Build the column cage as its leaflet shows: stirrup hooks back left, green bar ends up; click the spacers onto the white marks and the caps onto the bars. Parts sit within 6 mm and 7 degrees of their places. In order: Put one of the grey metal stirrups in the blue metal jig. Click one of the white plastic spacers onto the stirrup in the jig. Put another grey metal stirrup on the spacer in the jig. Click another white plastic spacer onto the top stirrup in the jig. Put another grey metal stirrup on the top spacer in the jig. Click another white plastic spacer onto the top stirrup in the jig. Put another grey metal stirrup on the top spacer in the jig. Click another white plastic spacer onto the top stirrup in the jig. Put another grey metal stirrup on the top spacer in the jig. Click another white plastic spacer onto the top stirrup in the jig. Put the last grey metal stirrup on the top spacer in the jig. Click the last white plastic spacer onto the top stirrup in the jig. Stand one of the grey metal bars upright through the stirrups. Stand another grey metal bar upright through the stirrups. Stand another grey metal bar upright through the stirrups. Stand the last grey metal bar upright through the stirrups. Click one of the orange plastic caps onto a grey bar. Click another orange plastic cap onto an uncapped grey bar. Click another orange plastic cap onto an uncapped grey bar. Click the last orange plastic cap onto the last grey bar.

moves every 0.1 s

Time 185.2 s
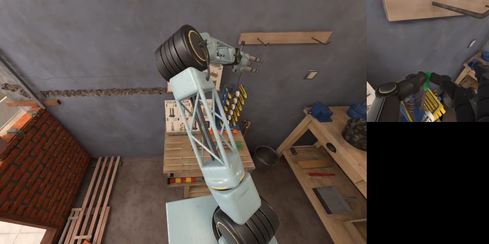C547 R600613488557544570579494439003t500486674i530599675m500512677r470599675e500542350

R512550516497500502500
R512548515497500502500
R511541513497500503500
R510534512497500502500
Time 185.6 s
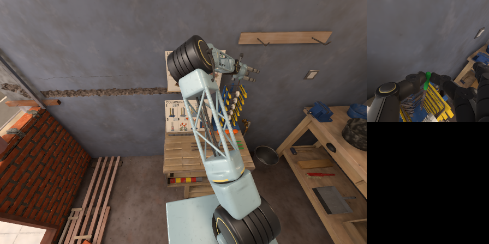C547 R605633494556549567579494439003t500486674i530599675m500512677r470599675e506551362

R508526509498500502500
R504519506
R503511503499500501500
R502506501
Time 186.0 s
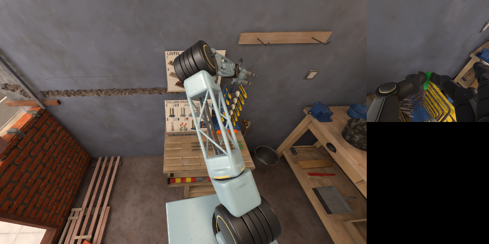C547 R607642498555551566579494439003t500486674i530599675m500512677r470599675e510556367

R501502501
hold
hold
hold
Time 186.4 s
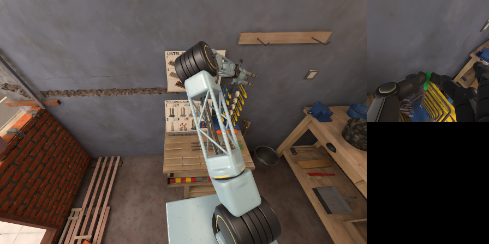C547 R608643498555552566579494439003t500486674i530599675m500512677r470599675e510556367

hold
R500499500
R501500501
R502501503501500499500
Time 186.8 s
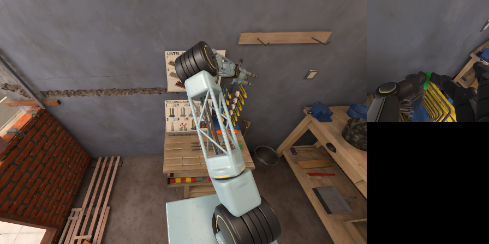C547 R608643498555552566579494439003t500486674i530599675m500512677r470599675e511556367

R503502505
R504503505502500498500
R505503505502500498500
R504505504502500498500
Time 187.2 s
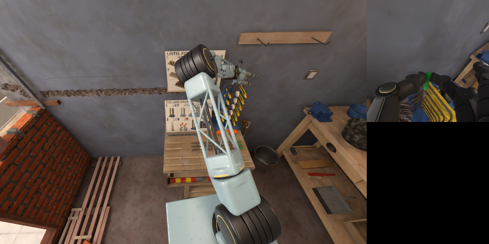C547 R609644500556549567579493439003t500486674i530599675m500512677r470599675e510560370

R504506504
R503508503501500499500
R502507502
R500506500
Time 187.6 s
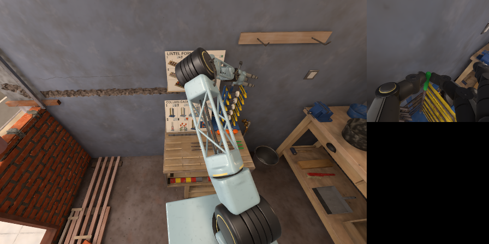C547 R611648502556547568579493439003t500486674i530599675m500512677r470599675e510563372

R500505500
R500504499
R500503500
hold
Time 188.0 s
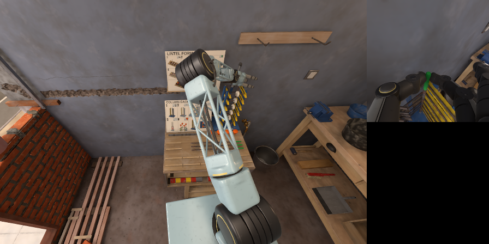C547 R611650502556547568579493439003t500486674i530599675m500512677r470599675e510564372

hold
hold
R502506500499500501500
R503514500499500502500
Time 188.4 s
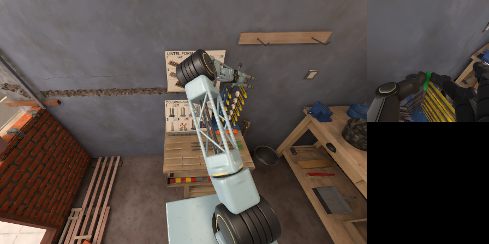C547 R611651502556548567579493439003t500486674i530599675m500512677r470599675e511564373

R504520501499500502500
R503519502499500502500t500522489i500499500m500464479r500499500
R501511501499500501500t500508497m500487495
Rt500499500i500501500m500499500r500501500
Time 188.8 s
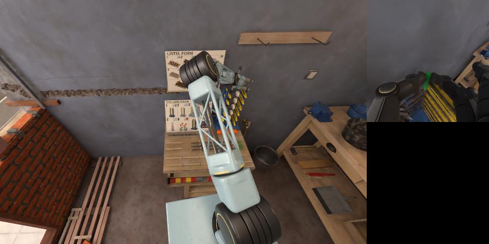C547 R612658503555550567579494439004t500485675i530598675m500512678r470598675e514567375

Ri500501500m500501500r500501500
R500501500t500500499
Rt500500499m500500499
Rt500498499m500502499
Rt500496500m500503499
Rt500496500
